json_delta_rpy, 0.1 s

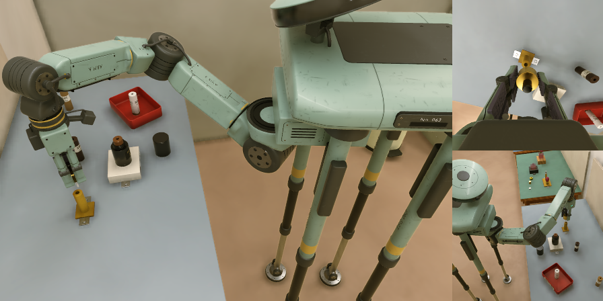R 685 153 141, 0 0 -100, 55 -84 0, 37. Base. Camera 318 709 767, 2 -71 -70, -100 -3 0

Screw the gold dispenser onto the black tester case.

{"arm": {"position": {"x": -7.8, "y": -16.8, "z": 7.4}, "rotation": {"roll": 0.2, "pitch": 0.0, "yaw": 0.7}, "grip": 0.22}}
